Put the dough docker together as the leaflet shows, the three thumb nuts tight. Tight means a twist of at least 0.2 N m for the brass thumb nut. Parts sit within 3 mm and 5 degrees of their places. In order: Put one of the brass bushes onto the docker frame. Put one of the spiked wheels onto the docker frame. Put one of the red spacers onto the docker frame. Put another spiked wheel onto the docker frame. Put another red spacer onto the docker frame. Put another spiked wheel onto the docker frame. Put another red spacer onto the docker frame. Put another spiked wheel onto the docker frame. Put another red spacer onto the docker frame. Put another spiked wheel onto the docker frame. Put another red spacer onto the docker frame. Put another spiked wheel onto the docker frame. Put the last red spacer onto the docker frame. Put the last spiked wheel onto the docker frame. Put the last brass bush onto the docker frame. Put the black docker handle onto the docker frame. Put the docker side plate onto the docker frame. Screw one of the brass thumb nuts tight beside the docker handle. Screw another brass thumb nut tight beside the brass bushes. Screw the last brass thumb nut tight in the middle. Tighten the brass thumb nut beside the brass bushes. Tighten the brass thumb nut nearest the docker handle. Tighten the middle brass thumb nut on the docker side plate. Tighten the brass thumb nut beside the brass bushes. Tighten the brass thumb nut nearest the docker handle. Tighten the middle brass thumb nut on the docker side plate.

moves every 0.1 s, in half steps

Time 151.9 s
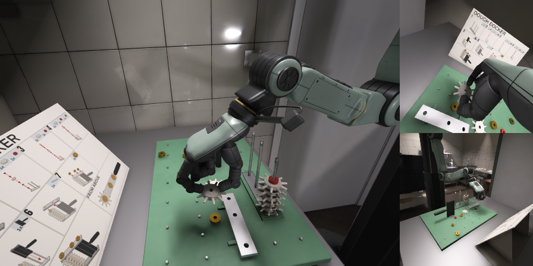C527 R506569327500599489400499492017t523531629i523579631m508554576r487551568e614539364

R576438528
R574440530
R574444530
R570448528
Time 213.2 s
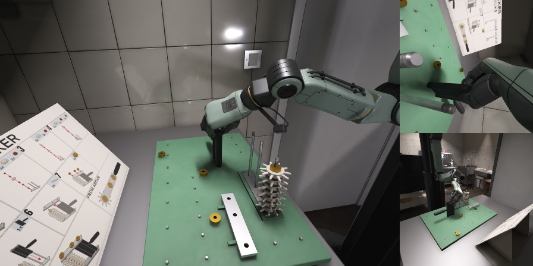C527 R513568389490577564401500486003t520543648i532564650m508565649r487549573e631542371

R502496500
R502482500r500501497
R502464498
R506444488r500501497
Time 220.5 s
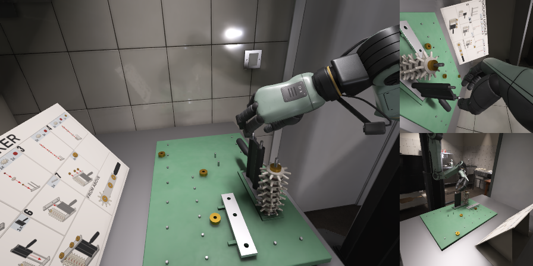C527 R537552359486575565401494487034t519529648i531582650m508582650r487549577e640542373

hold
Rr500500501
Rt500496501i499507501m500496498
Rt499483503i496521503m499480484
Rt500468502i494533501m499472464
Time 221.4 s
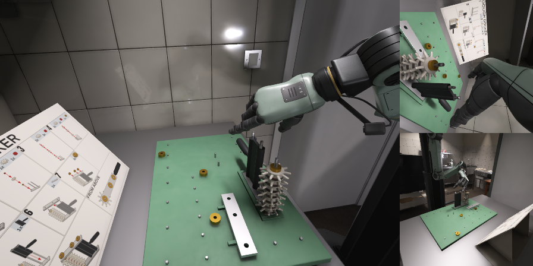C527 R537552359486575565401494487080t520488648i520623649m508553595r487549579e640542373

Rm500500494
Rt500505501i500498501
R496496494t500509501i500495501
R492490486t500511501i500491502
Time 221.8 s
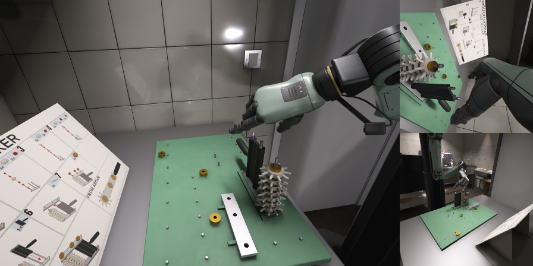C527 R537551359486575565401494487075t520492649i520621650m508553590r487549579e640542372

R492488482498500500500t500511500i500492500
R492490482t500511500i500494499
R488494478t500511500
R484498472498500498500t500511500i500495499
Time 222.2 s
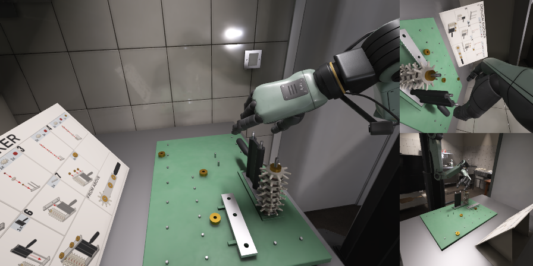C527 R534549354487575564401494487054t520508649i520609650m508553590r487549579e636542369

R482500466t500511500i500493500
R480500462498498500500t499510500i499490500
R480502462498498500500t500509500i500489500
R480504462496500498500t500507500i500489500
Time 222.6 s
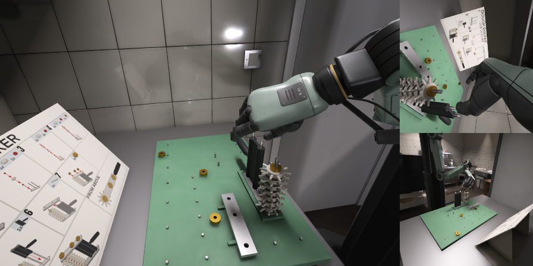C527 R530550347487576564401494486037t519519649i519599650m508553590r487549579e630542365

R480504460496500498500t500501500i500490500
R480504460496498500500t500502500i500495500
R478504462496498500500t500500499
R480506462t500507499i500494499m500500499r500500499
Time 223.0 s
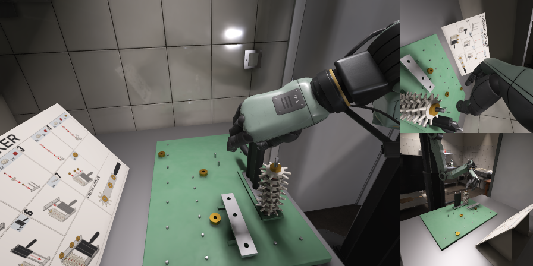C527 R525551337487578561401495486029t520523648i520590650m508553589r487549579e624540359

R482510464496500498500t500501500i500498500m500499500r500500501
R484512468t500504500i500494499r500500499
R484516470496498500500t500498500i500501500m500500501r500500501
R484518470496498500500t500498500
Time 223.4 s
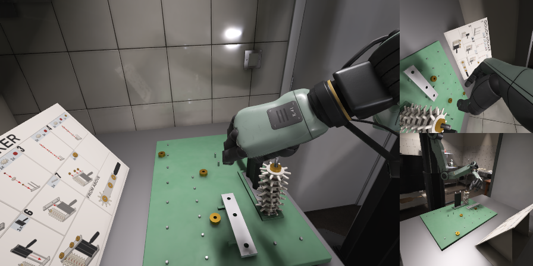C527 R522553330488579560401495486024t520526648i520586649m508552589r487549579e620539355

R488524478496498498500
R492532486
R496536492496500500500
R498538494496500500500
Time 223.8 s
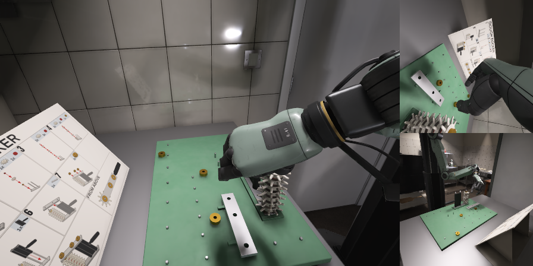C527 R520560326488581558401496485027t520524648i520588650m508552590r487549580e619539354

R496540494496498500500
R498542496
R500544500496498498500
R500544502
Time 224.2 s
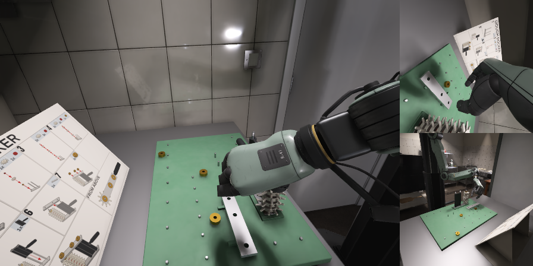C527 R520569325488582556401497484027t520524648i520588650m508552590r487549580e620539356

R500542502
R500538500496500500500
R500536500
R500532500
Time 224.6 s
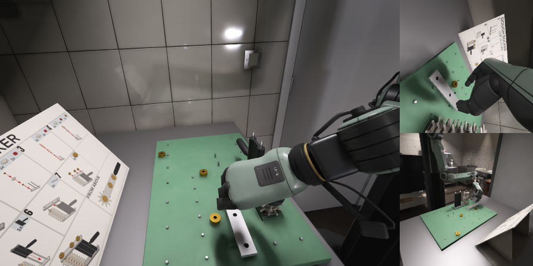C527 R520578326489583555401497485027t520524648i520588650m508552590r487549580e621540357

R500532500498498500500
R500528500
R502524500
R502518500
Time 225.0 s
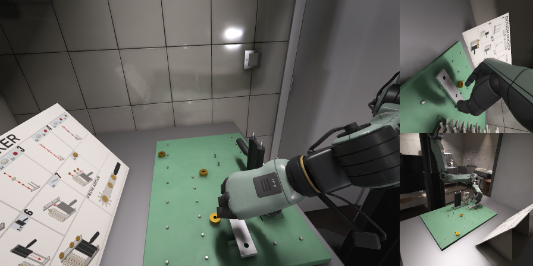C527 R520585325488583554401497484027t520524648i520588650m508552590r487549580e622540358

R500516500
R500514500498500500500
R500510500
hold
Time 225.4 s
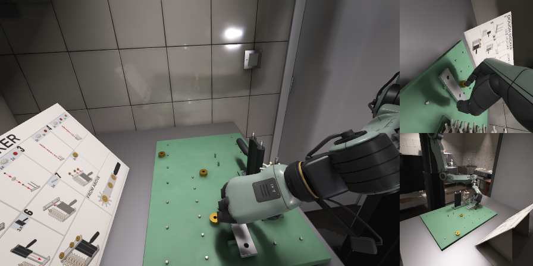C527 R520588325488584553401497484027t520524648i520588650m508552590r487549580e622540358

hold
hold
R500508500t500502500i500498500
R502518500t500504500i500497500m500500499r500500499
R502522498t500501500i499500500m500501500r500499500
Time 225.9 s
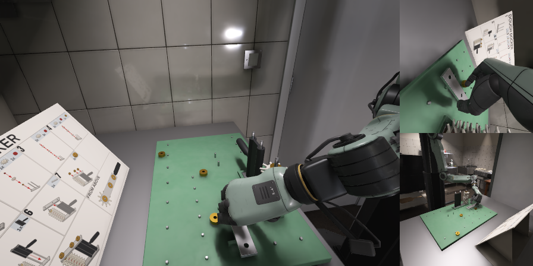C527 R520590326489584553401497484025t520525648i520587650m508552589r487549580e622540358

R500520498500502500500t500501500i500499500m500500501r500499500
R500516500t500507499i500493499m500500499r500500498
R500512500t500500501i500499500m500500501r500501500
Rt500503500i500497500m500500499
